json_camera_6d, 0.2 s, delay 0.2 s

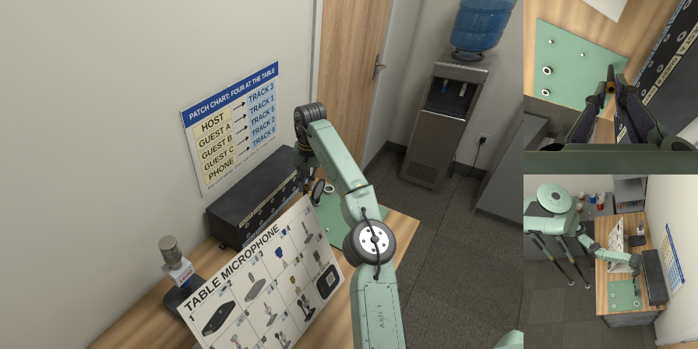R 143 32 969, 5 77 64, -96 -13 24, 14. Base. Camera 828, -6 -77 -64
{"arm": {"position": [0.143, 0.032, 0.969], "rotation": [-0.267, 0.628, -0.731, -0.962, -0.131, 0.239], "gripper": 0.014}, "base": [0.000, 0.000, 0.000]}

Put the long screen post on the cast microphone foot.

{"arm": {"position": [0.106, 0.041, 0.934], "rotation": [-0.123, 0.644, -0.755, -0.991, -0.036, 0.131], "gripper": 0.009}, "base": [0.000, 0.000, 0.000]}
